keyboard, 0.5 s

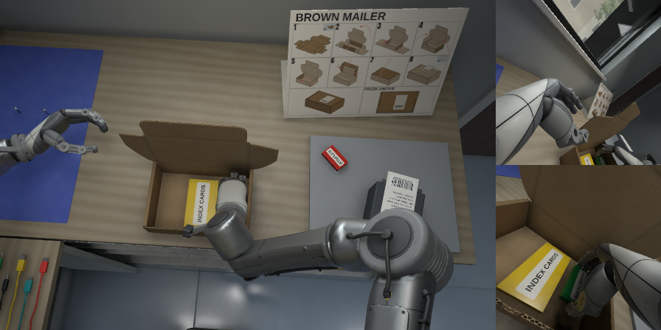R -46 985 240, 0 100 0, 7 0 100, 70, tips 12 8 134, 25 94 135, 7 94 135, -11 94 131. L -343 831 359, 96 14 -22, -22 0 -97, 42, tips 14 -22 134, 25 -80 135, 6 -80 135, -11 -80 131. Base. Camera 1882, 0 94 33, 100 0 0

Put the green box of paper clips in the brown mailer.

R> f17 x15 thumb -1 0 0 L> x1
